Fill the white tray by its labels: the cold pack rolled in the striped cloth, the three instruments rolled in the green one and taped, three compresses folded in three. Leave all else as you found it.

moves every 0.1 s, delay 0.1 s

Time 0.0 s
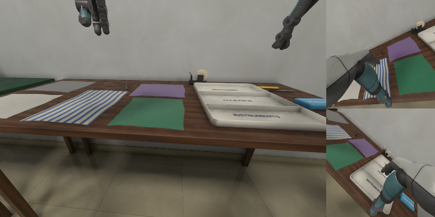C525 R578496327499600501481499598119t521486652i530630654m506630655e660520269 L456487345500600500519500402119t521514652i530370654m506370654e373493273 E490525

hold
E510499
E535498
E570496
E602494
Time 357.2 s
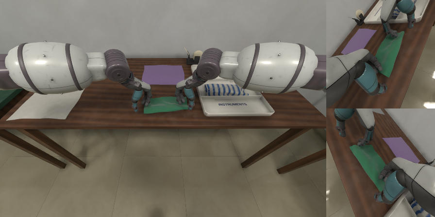C549 R528620364513597480447524581050t521523653i530593655m506593654e635542300 L470621359487597480448476418050t521477653i530407654m506407655e361541298 E500549

R501513498e500505499 L499512499e499504500
R500511499 L500511499e500505500
R500508500 L500507500e501502501
R500503500
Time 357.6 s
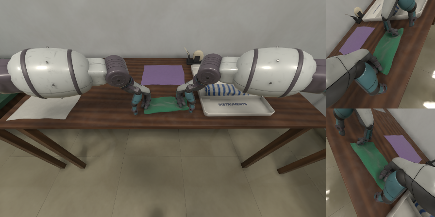C549 R529624363514597480447524581050t521523653i530593655m506593654e635544300 L469625358487597479448476418050t521477653i530407654m506407655e360543297 E500549

hold
L500501500
Ri500501500
R500502501 L500501501
R500503502 L500502503
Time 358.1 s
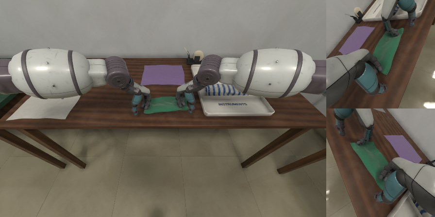C549 R529625363513597480447524581050t521523653i530592655m506593654e635544300 L469626358487597480448476418050t521477653i530407654m506407655e360542297 E500549

R500503505i500502500 L500502507
R501503508 L500502511i500498501
R501503511i500503500 L500502514
R500503512i500504500 L500502516
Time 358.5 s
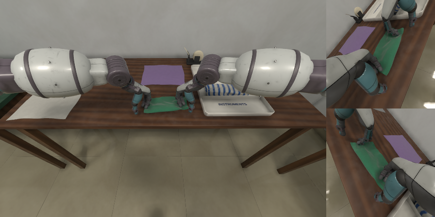C549 R529625365513597480446524581049t521523653i530591654m506593654e635544301 L469626361487597480448476418049t521477653i530409654m506407655e361543298 E500549

R500502513m500501501 L499502516i500496501
R501502513i499505501m500502501 L499502516
R501502513 L499502516i500495500
R500503513 L500502517
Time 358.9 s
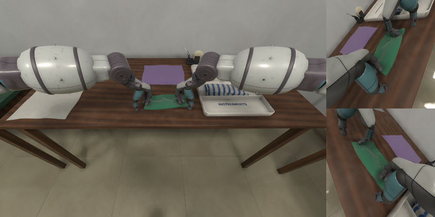C549 R529625370513597480446524581050t521523653i530593654m506592654e633545302 L469626367487597480448476418049t521477653i530409655m506407655e363543300 E500549

R500503513e494498506 L500502517i500495500e507498506
R500503514e494497505 L500502517e507497507
R501503514i500504501 L500502517
R501503514 L500502517
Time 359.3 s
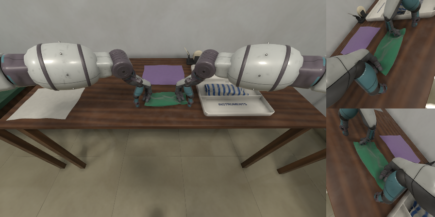C549 R529625375513597480446524581050t521523653i529593655m506593655e631544304 L469626373487597480448476418050t521477653i530407655m506407655e366543303 E500549

R501503514i501503500 L500502517
R501504514 L500502517
R500504514i501504500 L500502517
R501503513m500502500 L499502516
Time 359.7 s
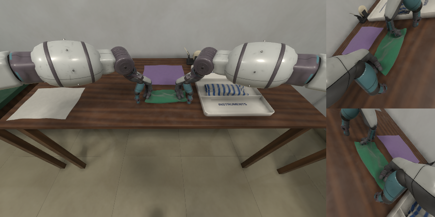C549 R529625380513597480446524581050t521523653i530593654m506593654e628545306 L469626380487597480448476418050t521477653i530407655m506407655e369543305 E500549

R501503511 L500502514
R501503509 L500502510
R500503506 L500502507
Ri499504501 Li500498500
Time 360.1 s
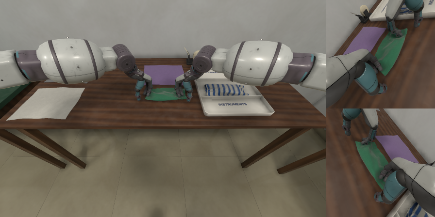C549 R529625384513597480446524581050t521523653i530593654m506594654e627545308 L469626384487597480448476418051t521477653i530406655m506407655e371544307 E500549

hold
hold
R501503501m500501501
R501500501 L500499501i500499501e501495501
R501494501 L500493501
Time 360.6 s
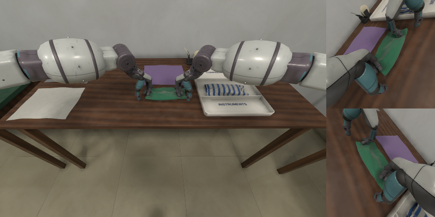C549 R529625385513597480446524581051t521523653i530593655m506594654e626546308 L469626386487597480448476418051t521477653i530406654m506407655e372544307 E500549

R500488501501501500500t500498500i500506500m499502500e502491499 L499487500500500500500
R499484500504503502500i500502500m500501500 L499482499501502499500i500501500
R496484499506505503500t500496500m500502499 L496482497502503498500i500502499
R493486499508507504500t501496500i500500499m500503500 L493484495502504498500
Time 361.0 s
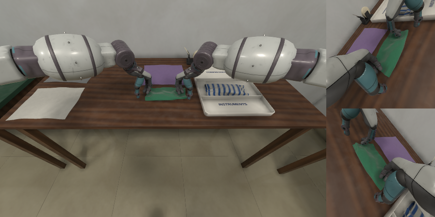C549 R529621385512598482448522582055t521521653i530599655m505596655e627543307 L468621385487597480447476419051t521477653i530405655m506407655e371541306 E500549

R488489501510508505500 L489488494502505498500
R484492502511509505500t500495500i500504500m500505500 L486489493503506498500
R482495502511509505500t500498500i500502500m500502500 L484491492503505498500e481496483
R480496502510509505500t500495500i500505500m500505500 L483492490502505498500e482496483
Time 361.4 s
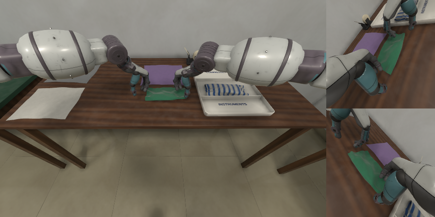C549 R524616386504600494456507590061t521517653i530599654m505599655e630543305 L464615383489598485441481422050t521477653i530407654m506407655e365540301 E500549

R480497501510508505500t500498500i500501500m500501500 L484493490502505498500e483498483
R481498502511508504500t500495500i500504500m500505500 L485493491503505497500
R483501501511509503500t500498500i500501500m500501500 L486494491503505497500
R483502501511509503500t500495500i500504500m500505500e491514506 L486494490502505497500
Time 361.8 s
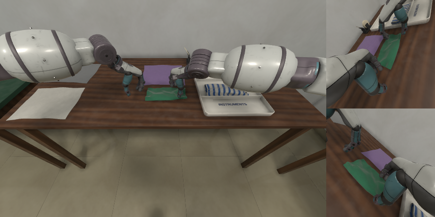C549 R516615388498600509468491594069t521513653i530603655m505603655e628548306 L458612380491599490435487425050t521477653i530407654m506407655e358540294 E500549

R483502501512509502500t500498500i500502500m500502500 L487493490502504497500
R483502501512509502500t500495500i500505500m500505500 L486494490502504497500
R482503501512509501500t500498500i500502500m500501500 L487495490503504497500
R482504501511509501500t500495500i500505500m500504500 L486496489503504497500
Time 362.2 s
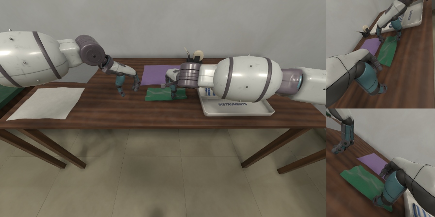C549 R509615389496597526481474595077t521510653i530606655m505607655e624554309 L453609375494600494430492429050t521477653i530407654m506407655e351540286 E500549

R482505500511509501500t500498500i500502500m500502500e479518511 L487496489502504497500
R483505501511508502500t500495500i500505500m500505500e479518510 L487496489502504497500
R486505501509507501500t500498500i500502500m500502500e481516509 L490497491502503497500
R489505500507506501500t500495500i500505500m500505500e484513507 L492499493501502498500
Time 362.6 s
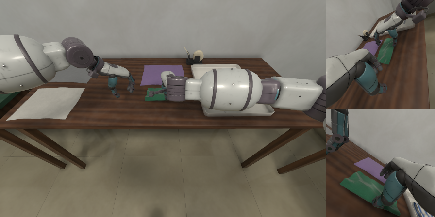C549 R502616390498591541494459591085t521506653i530611655m505610655e616562313 L448608371498600499425498433050t521477653i530407654m506407655e345541278 E500549

R493503500t500493500i500507500m500507500e490508504 L496499496
R497502501502501500500t500490500i500510500m500510500e495503502
Rt500492500i500508500m500508500 L500500499500500500500
R500500500
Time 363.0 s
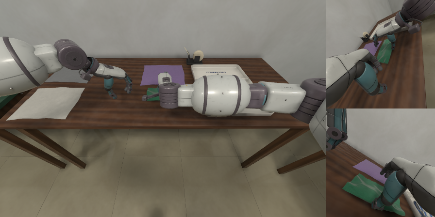C549 R499618390499588547499453588101t521497653i530619655m505618655e611566315 L445607369500600500424500435050t521477653i530407654m506407655e343541275 E500549

L500500500
hold
Rt501500500
Rt522511502i501509497m501505500
Rt558545494i503526489m501522498
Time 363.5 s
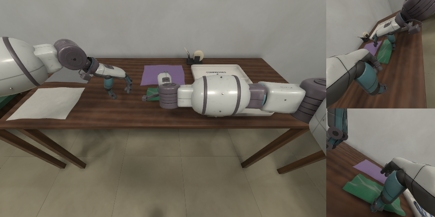C549 R498618390499588547499453588110t521493653i530624655m505623655e611566315 L445607369500600500424500435050t521477653i530407654m506407655e343541275 E500549

Rt572580473i505539479m501542490
Rt547602450i507543469m500553478
Rt499595444m500542475
hold
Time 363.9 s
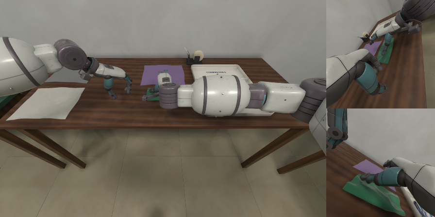C549 R498618390499588547499453588077t598566630i535662635m506665646e611566315 L445607369500600500424500435050t521477653i530407654m506407655e343541275 E500549

Rt475528484i501505494m500510490
hold
R500501500t494503499i500501499
R501505500t499501499
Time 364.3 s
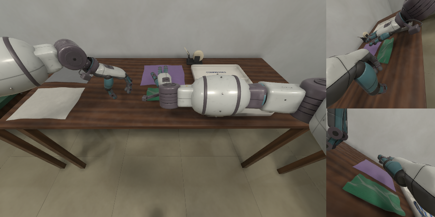C549 R498617390499588547499453588037t576626593i538677620m506688627e611566315 L445607369500600500424500435050t521477653i530407654m506407655e343541275 E500549

R501510501
R501513501t499500500
R500512501500501500500t499501500
R500511501
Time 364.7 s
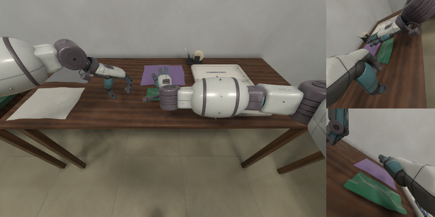C549 R499621391499588547499453588036t574627592i538678619m506690626e611568314 L445607369500600500424500435050t521477653i530407654m506407655e343541275 E500549

R499511501
R500508501e500501500
hold
hold
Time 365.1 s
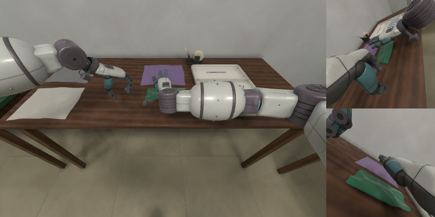C549 R499625391500588547500453588035t573628592i538678619m506690626e610570314 L445607369500600500424500435050t521477653i530407654m506407655e343541275 E500549

hold
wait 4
R500499499
hold
R500500500
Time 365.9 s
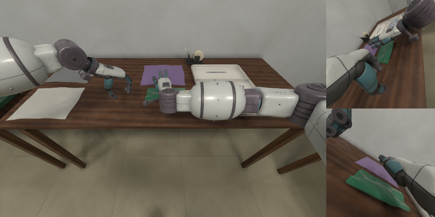C549 R499625391500588547500453588035t573628592i538677619m506690626e610570314 L445607369500600500424500435050t521477653i530407654m506407655e343541275 E500549

hold
R500501502
R502502504
R504505507500501500500
R506508511500502500500
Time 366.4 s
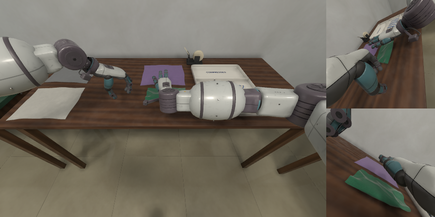C549 R499625392500588547500453588035t573628592i538677619m506690626e610570314 L445607369500600500424500435050t521477653i530407654m506407655e343541275 E500549

R506510513500502500500
R507511514500503500500e497502501
R507513514500503500500
R506513514500503500500
